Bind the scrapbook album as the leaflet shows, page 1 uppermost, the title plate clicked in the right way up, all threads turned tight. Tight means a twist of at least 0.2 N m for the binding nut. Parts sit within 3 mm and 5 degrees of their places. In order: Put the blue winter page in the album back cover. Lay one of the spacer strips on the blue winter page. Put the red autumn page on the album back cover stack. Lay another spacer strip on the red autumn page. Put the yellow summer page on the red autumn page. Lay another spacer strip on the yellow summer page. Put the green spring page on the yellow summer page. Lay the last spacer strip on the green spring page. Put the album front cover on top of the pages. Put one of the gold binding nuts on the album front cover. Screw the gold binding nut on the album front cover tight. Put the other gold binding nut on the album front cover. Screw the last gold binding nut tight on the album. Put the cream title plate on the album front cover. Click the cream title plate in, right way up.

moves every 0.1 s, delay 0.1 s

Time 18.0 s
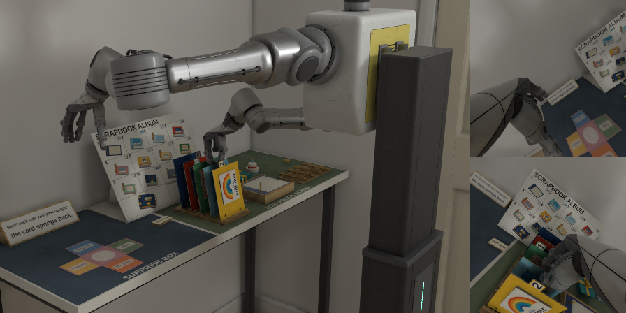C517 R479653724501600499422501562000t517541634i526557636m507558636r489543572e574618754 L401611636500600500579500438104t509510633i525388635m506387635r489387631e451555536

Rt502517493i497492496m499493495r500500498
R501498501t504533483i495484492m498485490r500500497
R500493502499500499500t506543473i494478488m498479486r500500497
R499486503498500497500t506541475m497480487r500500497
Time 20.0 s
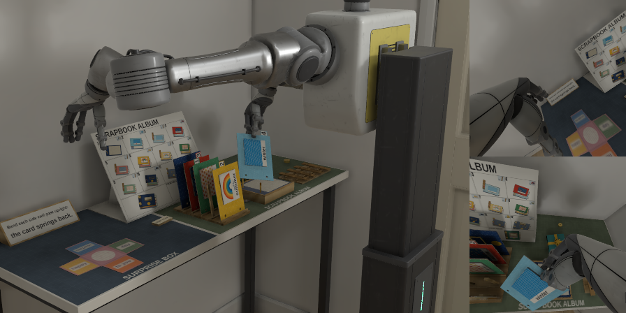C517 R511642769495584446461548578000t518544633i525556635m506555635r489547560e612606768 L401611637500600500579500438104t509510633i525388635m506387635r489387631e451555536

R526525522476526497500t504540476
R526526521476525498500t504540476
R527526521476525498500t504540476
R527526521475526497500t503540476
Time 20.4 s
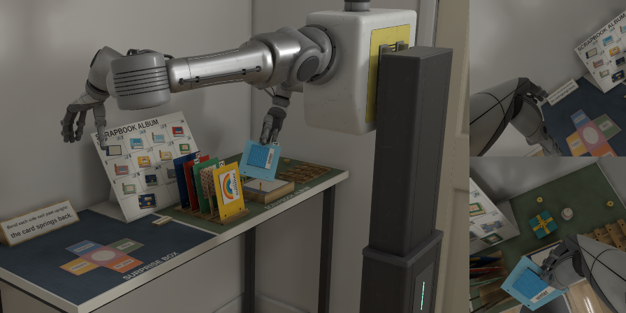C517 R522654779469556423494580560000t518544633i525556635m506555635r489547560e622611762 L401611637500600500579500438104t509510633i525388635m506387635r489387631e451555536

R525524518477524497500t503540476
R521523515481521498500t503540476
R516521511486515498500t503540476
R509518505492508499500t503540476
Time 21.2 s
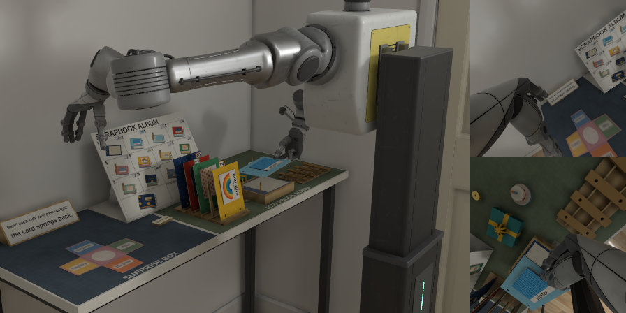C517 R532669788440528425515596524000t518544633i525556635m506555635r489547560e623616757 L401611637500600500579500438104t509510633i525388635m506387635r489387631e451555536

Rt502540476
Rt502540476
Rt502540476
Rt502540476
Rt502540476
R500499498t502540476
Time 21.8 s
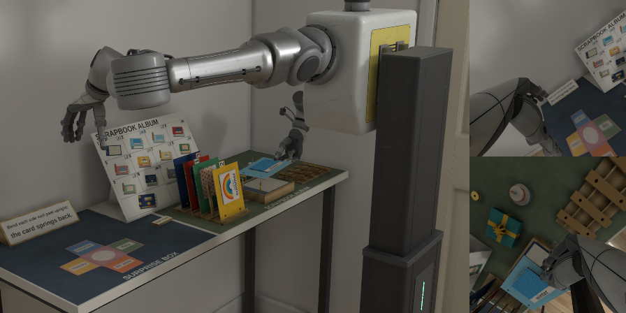C517 R532670788440529425515596525000t518544633i525556635m506555635r489547560e623616757 L401611637500600500579500438104t509510633i525388635m506387635r489387631e451555536

Rt502540476
Rt502540476
Rt501540476
Rt501540476
Rt501540476
R500502500501500501500t501540476
R500505501503500501500t501540476
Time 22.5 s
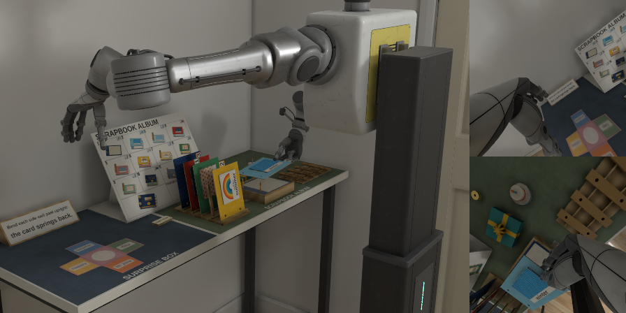C517 R532670787440529425515596525000t518544633i525556635m506555635r489547560e623616757 L401611637500600500579500438104t509510633i525388635m506387635r489387631e451555536

R500507500503500501500t501540476
R501508499502500501500t501540476
R501508499t501540476
R501508500t501540476
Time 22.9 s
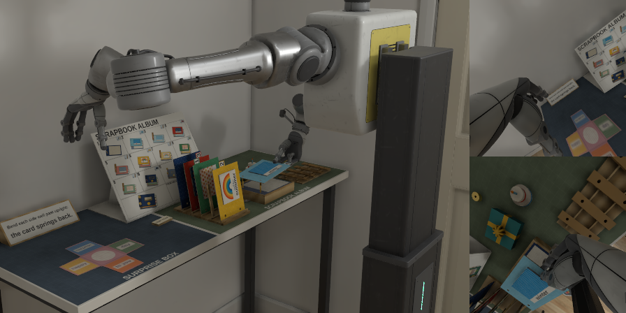C517 R531673788440531426513595528000t518544633i525556635m506555635r489547560e623617755 L401611637500600500579500438104t509510633i525388635m506387635r489387631e451555536

R500505500t500540476
Rt500540476
R501499499t500540476
Rt500540476
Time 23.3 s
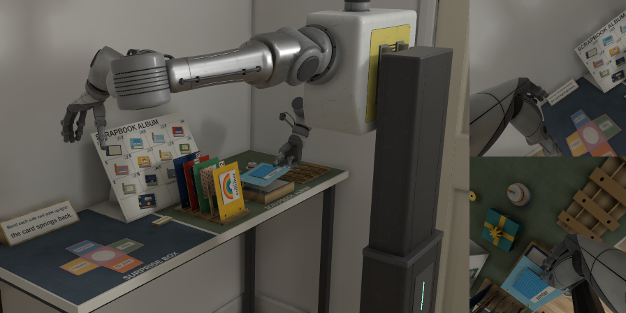C517 R531675788440530426513595528000t518544633i525556635m506555635r489547560e622618755 L401611637500600500579500438104t509510633i525388635m506387635r489387631e451555536

Rt500539476
Rt500539476
R501502500t499524489i497487494m499489494
R501506500501500499500t500502500i500499500m500499500
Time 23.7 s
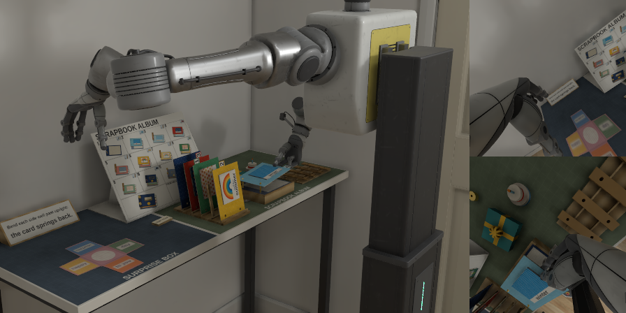C517 R531676788440531426513595529000t518544633i525556635m506555635r489547560e622618755 L401611637500600500579500438104t509510633i525388635m506387635r489387631e451555536

R501510500502500499500t500499500i500501500m501500500
R501511499502499499500m501501500
R501509499502499499500t500501499i500501499m500501499
Rt500500499m500501499
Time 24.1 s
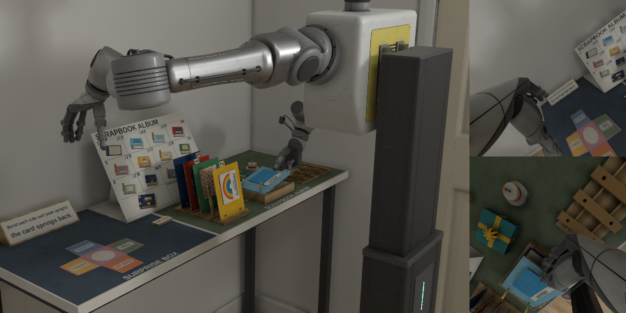C517 R532680788441534426515594531000t517541634i525558635m506557635r489547560e621619755 L401611637500600500579500438104t509510633i525388635m506387635r489387631e451555536

Rt500497500i500504500m500505500
Rt499493500i500508500m500509500r500498505
Rm500507500r500497507
Rt499497501i500504500m501505501r500497507
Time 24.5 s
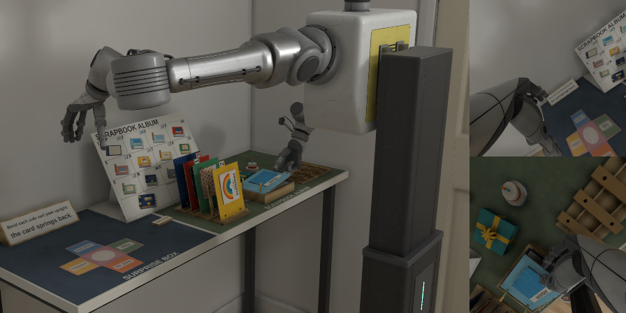C517 R531680788441534427515594532011t516536633i525565635m506562634r489545564e621619755 L402611637500600500579500438104t509510633i525388635m506387635r489387631e451555536

Rm501505502r500499506
R502501501m501506502r500499504
R503501503m501506502r500500503
R505501505m501507502
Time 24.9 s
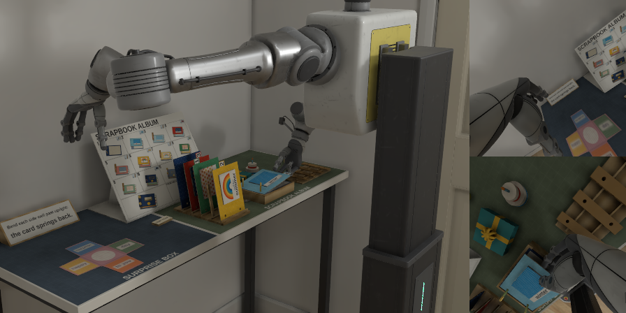C517 R532680788441534427515594532013t516536634i526566635m507564634r489543570e621619755 L401611637500600500579500438104t509510633i525388635m506387635r489387631e451555536

R508499508m501506502
R510495512m500503501
R514491516502501498500t499497500i500503500m499502500
R519485522505501495500t499493500i500506500m499504499
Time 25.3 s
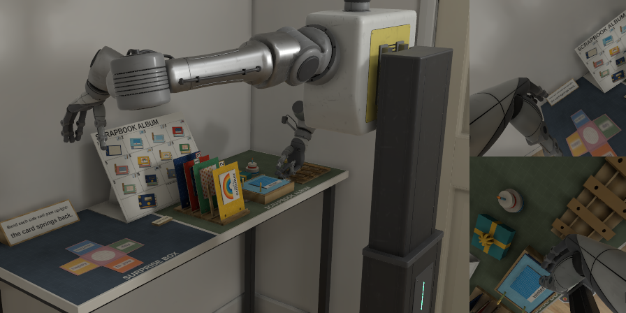C517 R535680793441534427515594532016t516536634i526566635m507569636r489544571e621617756 L401611637500600500579500438104t509510633i525388635m506387635r489387631e451555536

R525484528511501490500t498490500i500509500m500506499
R530488534518501485500
R533494538523502480500m500503500
R534498539525502477500t500499500e508481512
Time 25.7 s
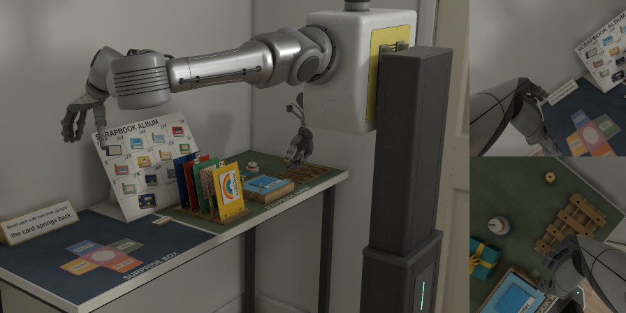C517 R549676809450563440535578552034t514526634i526575635m507575635r489544571e628609761 L402611637500600500579500438104t509510633i525388635m506387635r489387631e451555536

R534500540527503476500
R533501540527503476500
R533502539527502477500
R532503537527502477500
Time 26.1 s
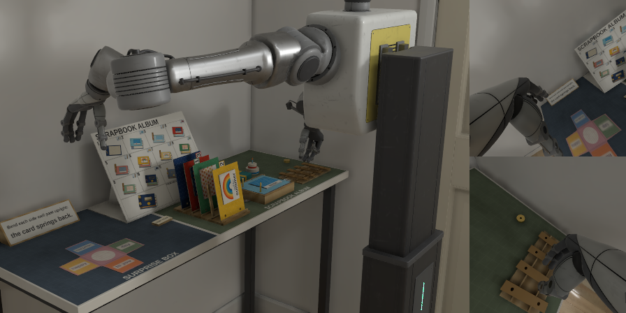C517 R564677827477593473558536573034t514526634i526576635m507576635r489544571e629604765 L401611637500600500579500438104t509510633i525388635m506387635r489387631e451555536

R528503532523502480500
R520502523518502485500
R512502514511501490500
R506501505505500495500
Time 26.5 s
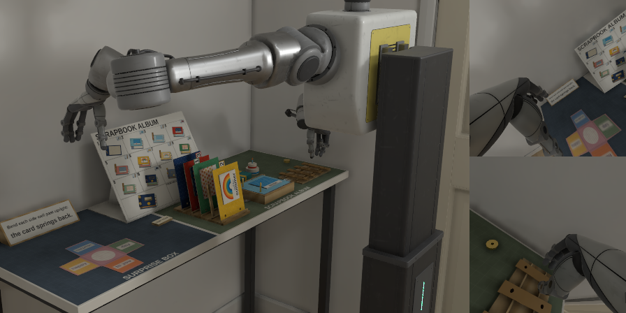C517 R574679839499600498564502577034t514526634i526576635m507576635r489544571e625605765 L402611637500600500579500438104t509510633i525388635m506387635r489387631e451555536

R502500500502500499500
hold
R500499499
R500502500
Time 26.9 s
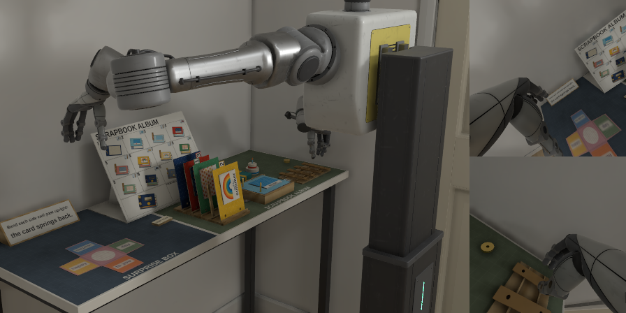C517 R574679840500600500564500577034t514526634i526576635m507576635r489544571e625605765 L402611637500600500579500438104t509510633i525388635m506387635r489387631e451555536

R501508500
R501514500
R500519499e490506498
R500520499501500500500
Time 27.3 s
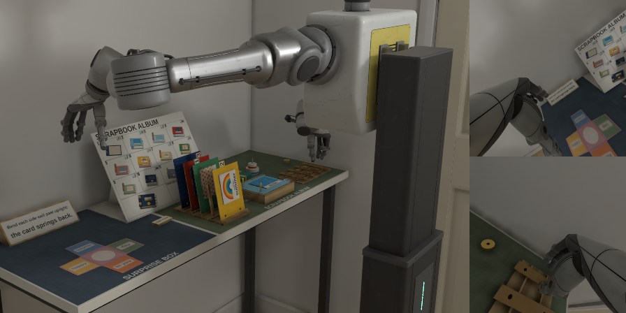C517 R574685840500600500564500577034t514526634i526576635m507576635r489544571e623607764 L402611637500600500579500438104t509510633i525388635m506387635r489387631e451555536

R501517499
R501512499
hold
hold
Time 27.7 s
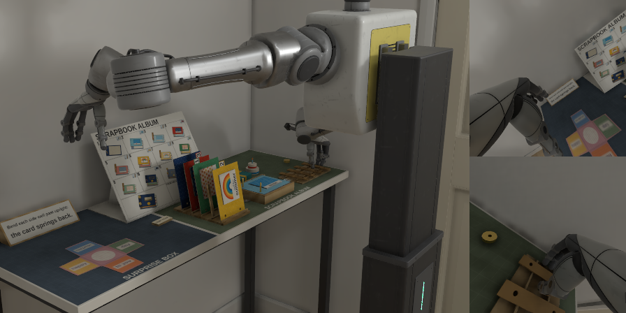C517 R574690840500600500564500577034t514526634i526576635m507576635r489544571e621610763 L401611637500600500579500438104t509510633i525388635m506387635r489387631e451555536

hold
Rt501505500i500497500m500497500
R501500499t501506500i500495500m500495500
Rt501506500m500495500
Ri500495500m500495500
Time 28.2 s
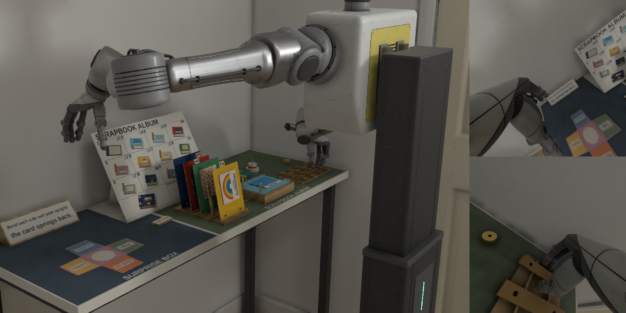C517 R574690840500600500564500577026t515530634i526572635m507572635r489544571e621610763 L402611637500600500579500438104t509510633i525388635m506387635r489387631e451555536

Rt501510497i499496499m500495498
Rt502523492i499489497m500489496r500500497
R500499500t502520493i499491497m500491496
Rt501519494i499489497m499490496r500500497
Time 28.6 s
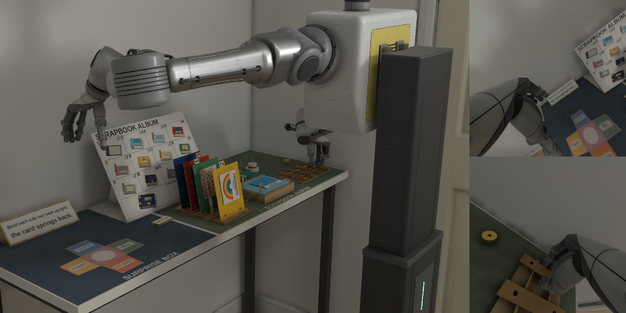C517 R574690840500600500564500577018t516535633i525569635m507569635r489544570e621610763 L402611637500600500579500438104t509510633i525388635m506387635r489387631e451555536

Rt501519494r500500497
R501499499t501518494i498490497r500500497
Rt501516495i499492498m500492497r500500497
R501497499t500512496i499495498m500495498r500501497
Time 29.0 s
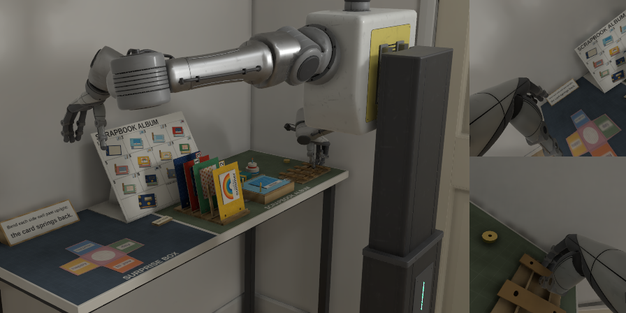C517 R574690840500600500564500577017t516535634i526568635m506568635r489544566e620610763 L401611637500600500579500438104t509510633i525388635m506387635r489387631e451555536

R501492499t500510497r500501497
R501485499t500508498i499496499m500496499r500501497
R500477499500499500500t500510497i499495498m500495498r500501497
R497474495499494500500t500512497i499493499m500494498
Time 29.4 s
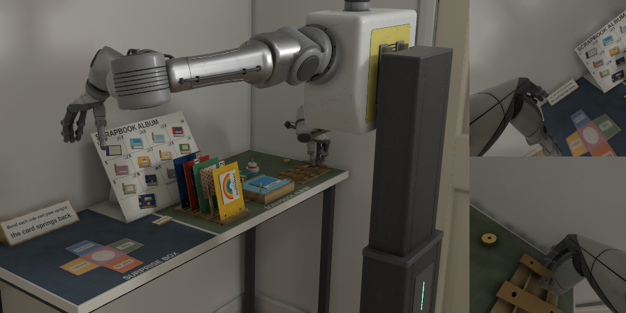C517 R574687840500600501564500577018t516535634i525569635m507568635r489545562e622609763 L401611637500600500579500438104t509510633i525388635m506387635r489387631e451555536

R492474489498484499500t500512497r500501499e519483506
R486477481497473499500t500513497e525479506
R481479475496462499500t500511497i500495498m499495498e529475505
R477480471495456499500t499507498i500497499m500497499e527472505
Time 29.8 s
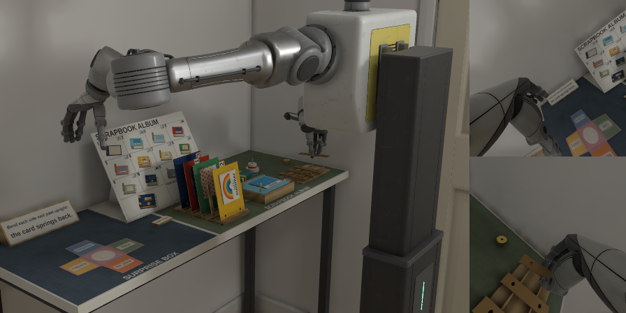C517 R569676834502600498539501592018t516535634i525568636m507568635r489546560e634599766 L402611637500600500579500438104t509510633i525388635m506387635r489387631e451555536

R476481469495454498500t499505498i500498499m500498499e523470506
R474483467495454499500t499503499i500498500r500500501e518470507
R472487464495453500500t499502500i500499500m500499500r500499502e512471508
R470491462495453502500t499505499i500497499m500497499r500499503
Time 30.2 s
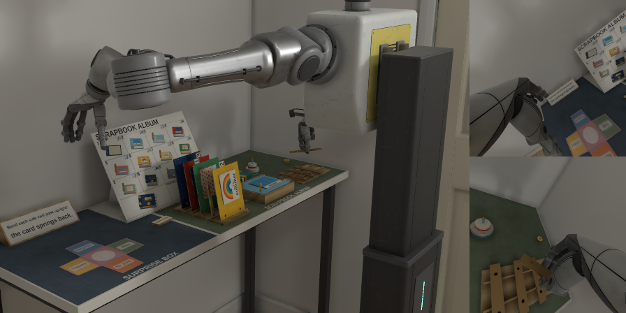C517 R559668821508600495472507596019t516534634i526569635m507569635r489546561e642586769 L402611637500600500579500438104t509510633i525388635m506387635r489387631e451555536

R468495459495454503500t499507498r500500501
R467497457495454503500t499506498
R466499457495453504500t499504499i499498500m500498500r500500501
R465499457495453504500t499505499m499497500
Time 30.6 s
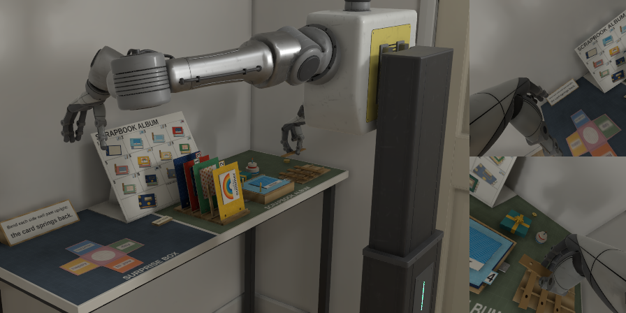C517 R545667803509599494418511556019t516534634i526568635m507569635r489546563e640578773 L402611637500600500579500438104t509510633i525388635m506387635r489387631e451555536

R465499457496454504500t500508498i499496499m499496499
R464499455496455504500t500507499i500497499r500500499
R463499453498455505500t499505499i500498499m500498499r500500499
R462500451499456505500t499504499r500499500
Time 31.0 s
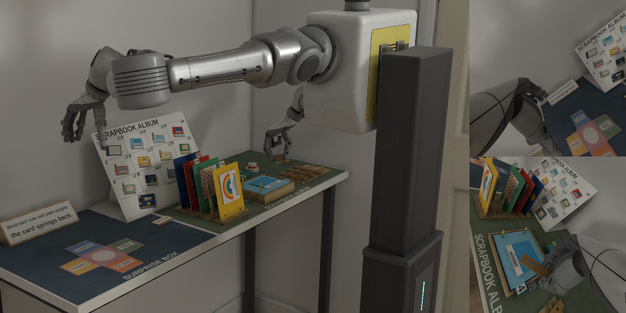C517 R530667784508600495401508491019t516534634i526568635m506568635r489545563e625572780 L401611637500600500579500438104t509510633i525388635m506387635r489387631e451555536

R462501450500456505500t499503499i500499500m500499499r500499502
R464501453500459505500t499502499r500499503
R468503459500465504500t499502500i500499500m500499500r500500503
R476506469500474503500t499502500r500500503
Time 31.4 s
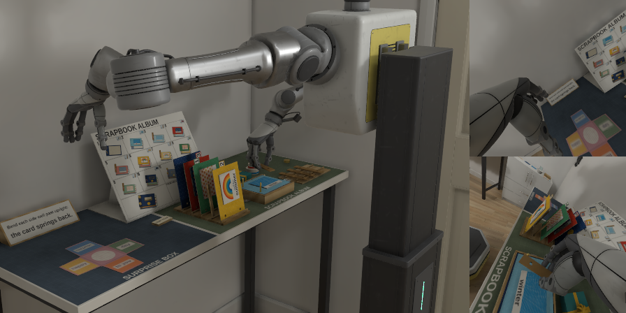C517 R516668767503600499420502440020t516533634i526569635m507569635r489544565e610575783 L401611637500600500579500438104t509510633i525388635m506387635r489387631e451555536

R486509482500485502500t500503500
R495511492500493501500t500502499
R500509498t500502499r500500501
R502505500t500502499
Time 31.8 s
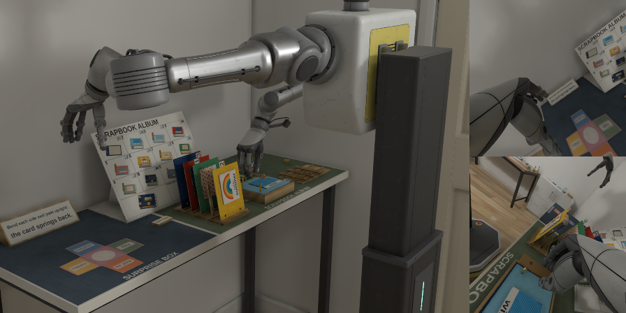C517 R508672758500600500438500421020t516533635i526569635m507569636r489544568e599581781 L401611637500600500579500438104t509510633i525388635m506387635r489387631e451554536

R501502500t500502500r500499501
Rt500502500
Rr500500501
hold
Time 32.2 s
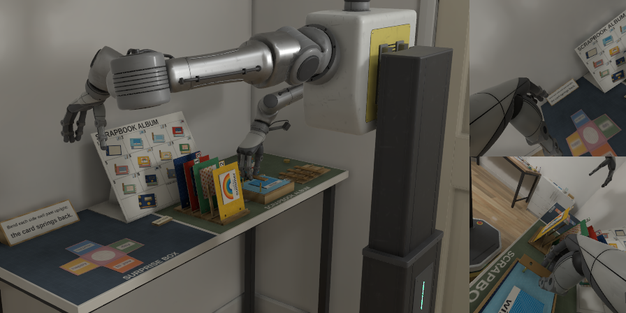C517 R509674758500600500439500421020t516533635i526569635m507569636r489543569e599582781 L401611637500600500579500438104t509510633i525388635m506387635r489387631e451554536

R501500499
R501502499500500501500
R501504500
R500505500499500501500
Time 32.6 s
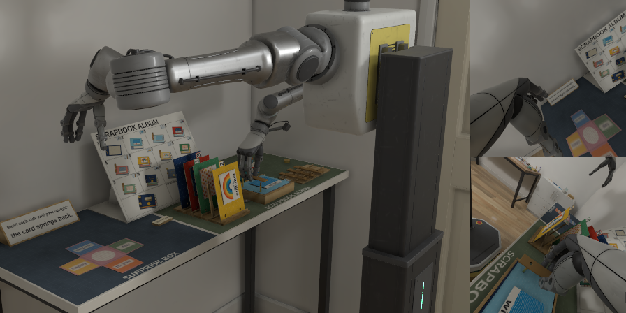C517 R509675758499600500439500421020t516533635i526569635m507569636r489544569e599583781 L401611637500600500579500438104t509510633i525388635m506387635r489387631e451554536

R500506499
R501507500
R502505500
R501502500
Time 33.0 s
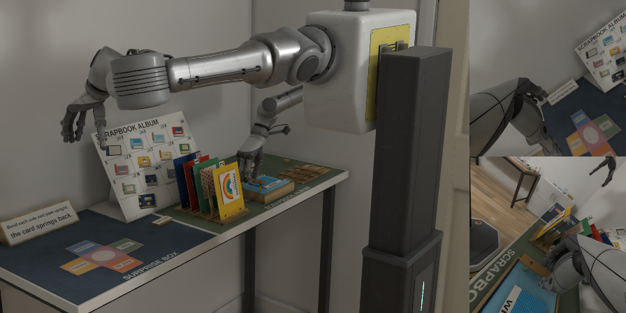C517 R508677758499600499439499421020t516533635i526569635m507569636r489544569e599585780 L401611637500600500579500438104t509510633i525388635m506387635r489387631e451554536

hold
hold
R501501499
R501502499
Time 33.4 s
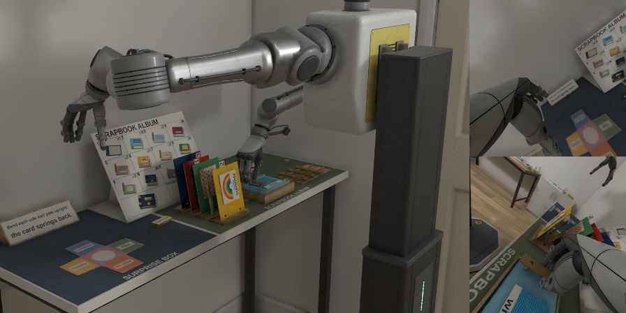C517 R508678758499600499439499421020t516532635i526569635m507569636r489544569e598585780 L401611637500600500579500438104t509510633i525388635m506387635r489387631e451554536

hold
hold
hold
R501505500t500501500i499500500
R501510500501500500500t500501500i500500501m500500501
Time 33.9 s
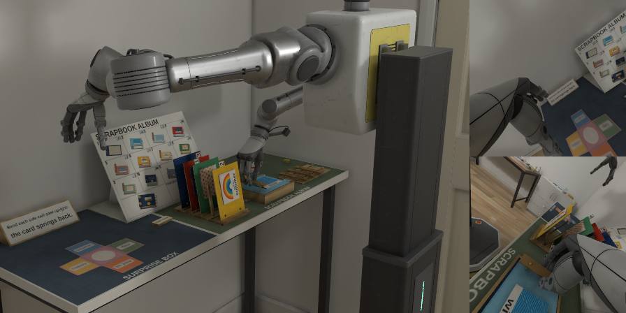C517 R508679758499600499439499421020t516532635i526569635m507569636r489544569e598586779 L401611637500600500579500438104t509510633i525388635m506387635r489387631e451554536

R501511499t500499500i500501500m500501500e494505498
R501510499e494504498
R501506500t500498499i500502499m500502499
Rt500498500i500502500
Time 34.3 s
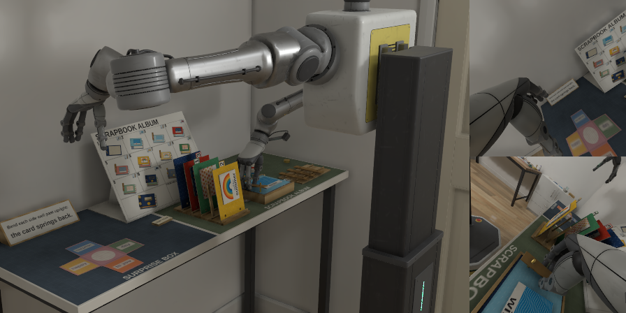C517 R508683758499600500439499421022t515531635i526569635m507569636r489544569e597588779 L401611637500600500579500438104t509510633i525388635m506387635r489387631e451554536

Rt499495500i500504500m500504500
Ri500502500
R502501500500499501500t499494500
R502500500
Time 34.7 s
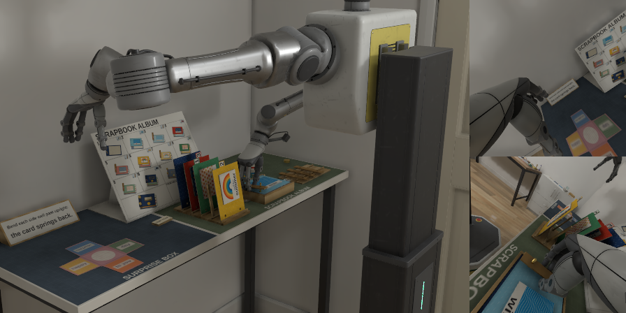C517 R508683758499600500439499421027t515530634i526573635m507573636r489544569e596588779 L401611636500600500579500438104t509510633i525388635m506387635r489387631e451555536

R502498500500500500500t499495501
R501492500t499496501
R501484500t500499500
R501474499500501500500t500502500r500500501
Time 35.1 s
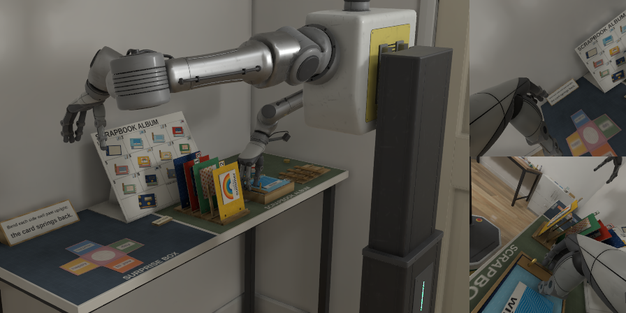C517 R508682758499600500439499421032t514525635i526573635m507574636r489544569e597587779 L401611637500600500579500438104t509510633i525388635m506387635r489387631e451555536

R500466498500505500500t501505499i500499500m500497499r500499502
R498457496500512500500t501507500i500496500m500494500
R496451494499519500500t501506500r500500501
R495446491499526500500t501505500i500496500m500495500
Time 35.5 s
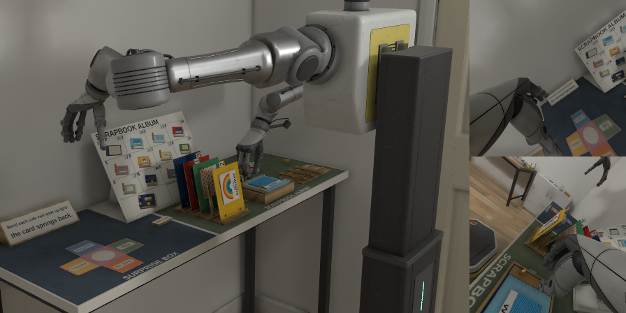C517 R508668757499600501432500426026t515529634i526571635m507571635r489543571e602579782 L401611637500600500579500438104t509510633i525388635m506387635r489387631e451554536

R493444489499530499500t501504500i500496500
R486450487499532499500t501511497i499495499m500494498r500500499
R478461486500533500500t500501500i500499500m500499500r501500500
R464476485500535500500t500506498i500498499m500497499
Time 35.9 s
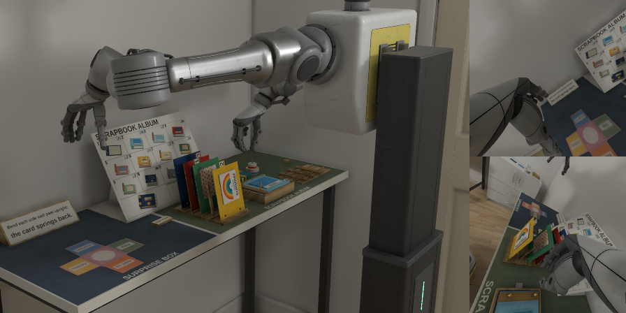C517 R504646753501600500408501460014t516536634i525566635m507565635r489544571e609573783 L402611637500600500579500438104t509510633i525388635m506387635r489387631e451554536

R453488483500536500500t501515495i499492498m500493497r500500498
R446496482500536500500t500498501i500500501m500502501r499500500
R445499482500536500500
R446500482501535500500
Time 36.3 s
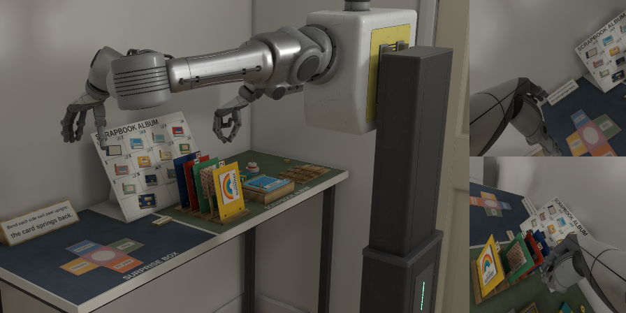C517 R485639746501600499401502511000t518546631i525561634m507560633r489544570e593590777 L401611637500600500579500438104t509510633i525388635m506387635r489387631e451555536

R450500482501533500500r500500501
R461500485501526500500e442514470
R474500489501518500500
R488500495501510500500
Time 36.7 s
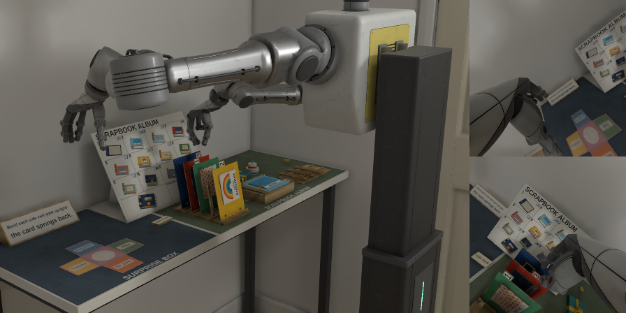C517 R464639739501600498416503555014t516536634i525565636m507566636r489543571e566601764 L401611636500600500579500438104t509510633i525388635m506387635r489387631e451554536

R497500499501503500500
hold
hold
hold
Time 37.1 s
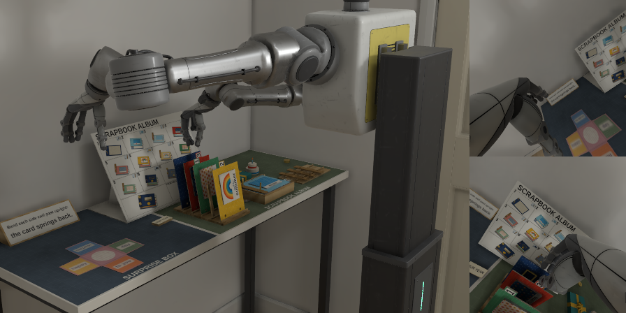C517 R461639738501600499421502562014t516536634i525565636m507566636r489544571e560602761 L402611637500600500579500438104t509510633i525388635m506387635r489387631e451554536

hold
R502504499
R503509498
R504514498
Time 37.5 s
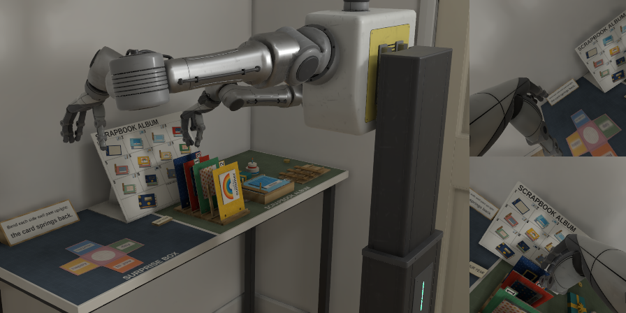C517 R461640738502600499421502561014t516536634i525565636m507566636r489544571e560603761 L401611636500600500579500438104t509510633i525388635m506387635r489387631e451554536

R505518498
R505521497
R505521496t500502500i500497500m500498500
R504516497t501506500i500494500m500494500
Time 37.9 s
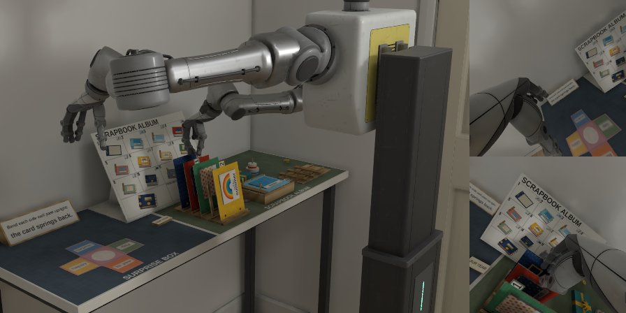C517 R462649737502600499421502561014t516536634i525565636m507566636r489544571e563608758 L401611637500600500579500438104t509510633i525388635m506387635r489387631e451554536

R504511498i500494500
R503505499t501505500i500493500m500494500
R502501500t501505500i500494499m500494499
Rt501504500
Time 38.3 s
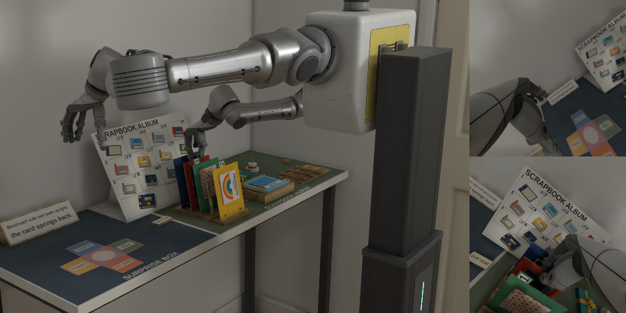C517 R463653736502600499421502561001t517542635i526558636m507559636r489544571e564609758 L401611636500600500579500438104t509510633i525388635m506387635r489387631e451554536

Rt501508497i499494498m500496498
Rt503526488i497487494m499489493r500500497
Rt505540477i494479490m498482489
Rt506543473i493477488m498480487r500500497
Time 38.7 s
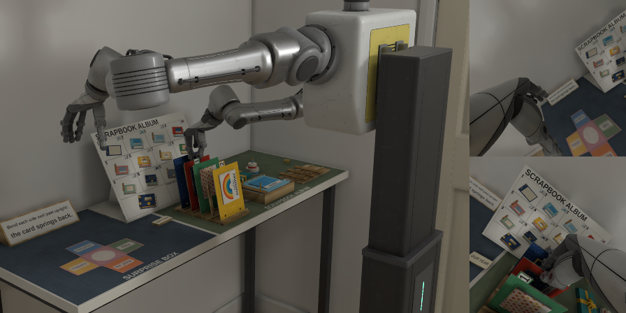C517 R463653736502600499421502561000t517544634i526556636m507557635r489544570e564609758 L401611636500600500579500438104t509510633i525388635m506387635r489387631e451555536

R502499501t506542474i492477488r500500497
Rt506542475i492476488r500500497
Rt506541475r500500497
Rt506541474m498479487r500501497
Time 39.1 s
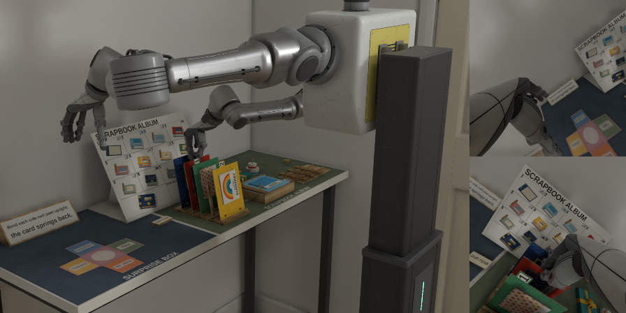C517 R463653736502600499421502561000t518545634i527556636m506557635r489544566e564609758 L401611637500600500579500438104t509510633i525388635m506387635r489387631e451554536

Rt506542474r500501497
Rt506542474r500501497
R501497500t506541474i492476487r500501497
R500492501499500499500t506541475m497480488e494493504
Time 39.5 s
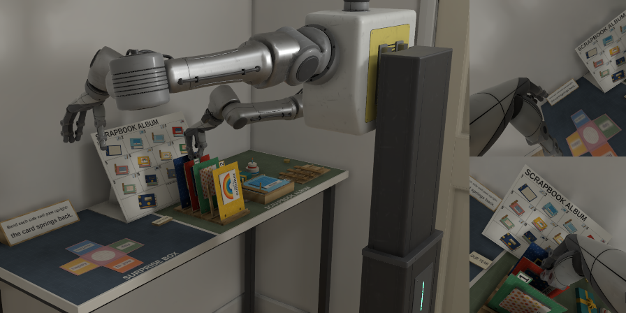C517 R463653736502600499421502561000t518545634i527556636m507557635r489545562e564609758 L401611636500600500579500438104t509510633i525388635m506387635r489387631e451554536

R499486503498500497500t506541475r500501498
R499478508498500497500t506542474r500501499
R502470513497500497500t506542474
R508466522t506542474r500501500
